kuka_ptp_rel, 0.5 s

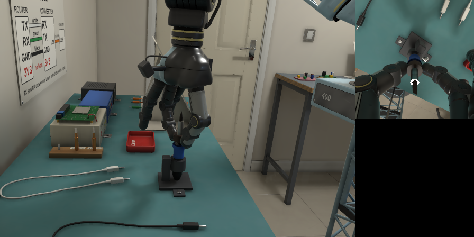R joints 48 55 76 122 115 -62 -53, 594 68 965, 1 -1 -100, 44 -90 1, 21, tips 0 -23 175, 30 95 176, 0 20 177, -30 94 177. Torso joints 522. Camera 717 628 1186, -19 -93 -31, -98 18 6

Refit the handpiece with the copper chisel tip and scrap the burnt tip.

PTP_REL {A1 1.39, A2 6.51, A3 4.95, A4 -0.30, A5 -3.94, A6 -6.67, A7 -44.19}
GRIP(5.2)
SET_thumb({thumb_x 0.0, thumb_y -1.2, thumb_z 0.1})
SET_middle({middle_x 0.0, middle_y 3.0, middle_z 1.1})
